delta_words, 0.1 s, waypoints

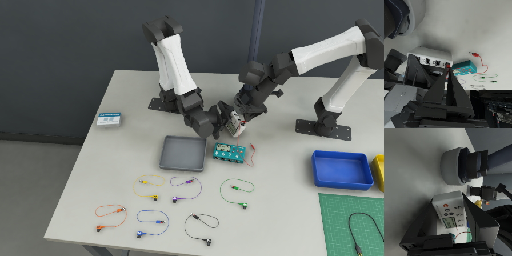R 82 879 766, 82 50 28, 48 -87 13, 60. L 150 834 696, -49 86 -13, 41 10 -91, 7. Camera 919, -5 78 62, 100 6 0

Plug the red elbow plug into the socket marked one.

R right 0 tipaway 0 close 10 L right 0 tipaway 0 close 7
